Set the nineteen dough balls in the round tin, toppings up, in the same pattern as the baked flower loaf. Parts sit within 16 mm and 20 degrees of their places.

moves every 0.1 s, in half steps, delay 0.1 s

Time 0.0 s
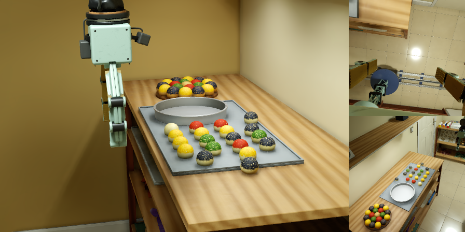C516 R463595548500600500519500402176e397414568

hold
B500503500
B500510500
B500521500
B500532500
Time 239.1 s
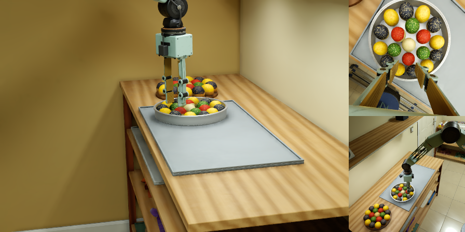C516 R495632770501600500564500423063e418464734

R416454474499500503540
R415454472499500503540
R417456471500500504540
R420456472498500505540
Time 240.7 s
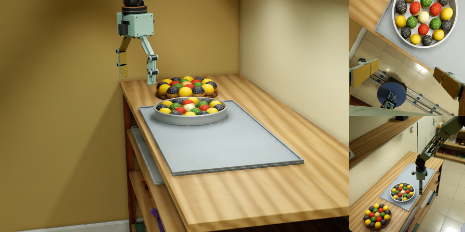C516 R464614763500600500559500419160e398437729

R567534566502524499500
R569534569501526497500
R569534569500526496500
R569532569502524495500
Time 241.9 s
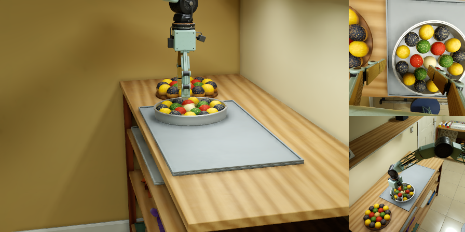C516 R505634804498600499510499400136e421489753

R507504506503502497500
hold
hold
R501510502
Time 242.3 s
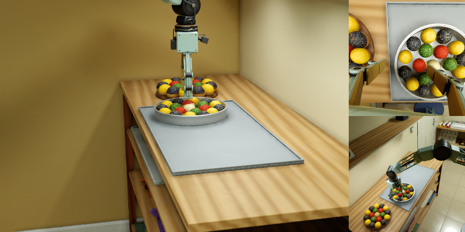C516 R508636807499600499505499400135e422492754

R501520502
R500524500502500499500
R500518500
R499512498
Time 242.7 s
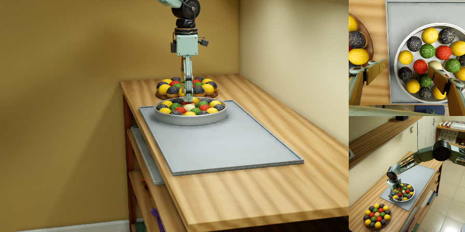C516 R508639808500600500505500400136e422494754

R500514500
R500512500
R501510502
R501508502
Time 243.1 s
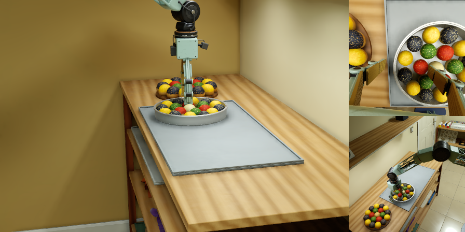C516 R508642808500600500505500400135e423495755

R499508503
hold
hold
hold
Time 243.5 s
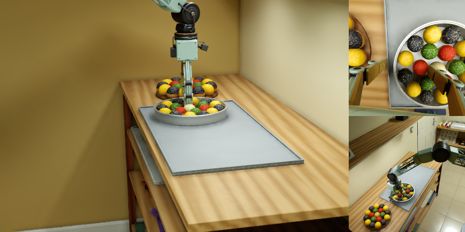C516 R508643808500600500505500400136e423496755

R500482500
R499464498500500500540
R490450487
R478450472
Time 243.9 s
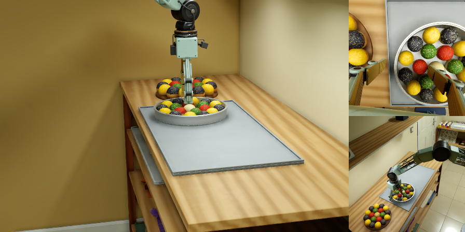C516 R508639808500600500505500400136e422493754

R459452452
R443458434
R438466426
R437468424
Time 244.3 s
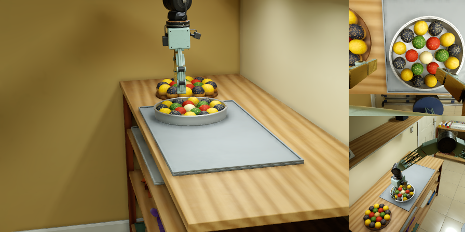C516 R500630798501600501505501400176e417475749

R437468424
R437468424
R437470424
R437472424
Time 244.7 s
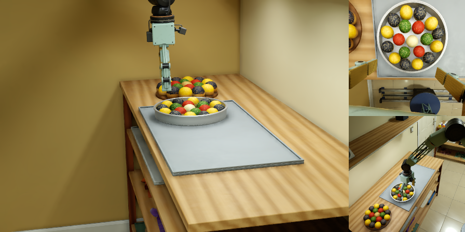C516 R486623782502600502505502400176e410456739

R436472427
R438470426
R440470427
R445472434
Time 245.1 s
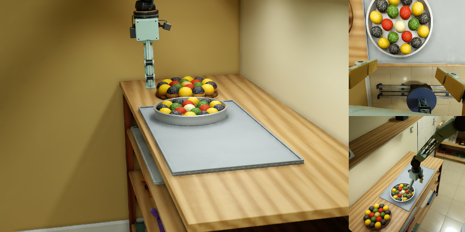C516 R472616765502600502505502400176e403441729

R456476449
R471482464
R486492482
hold
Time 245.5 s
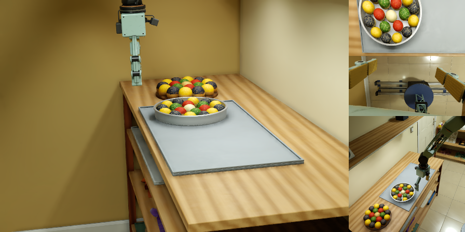C516 R463611754502600502505502400176e397432722

hold
R500500500
hold
R500500500
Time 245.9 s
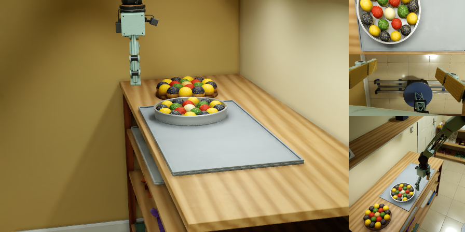C516 R462611753500600501505501400176e397432722

hold
hold
hold
hold
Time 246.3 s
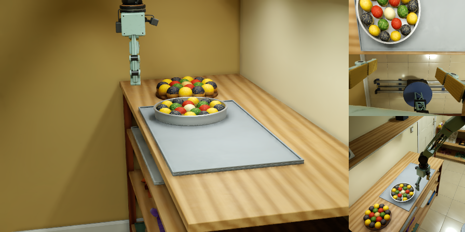C516 R462611753500600500505500400176e397432722

hold
hold
hold
hold
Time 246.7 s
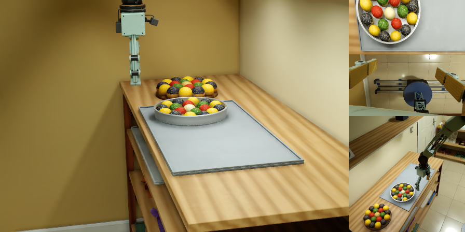C516 R462611753500600500505500400176e397432722

hold
hold
hold
hold
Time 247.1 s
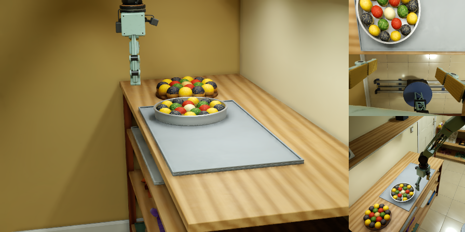C516 R462611753500600500505500400175e397432722

done
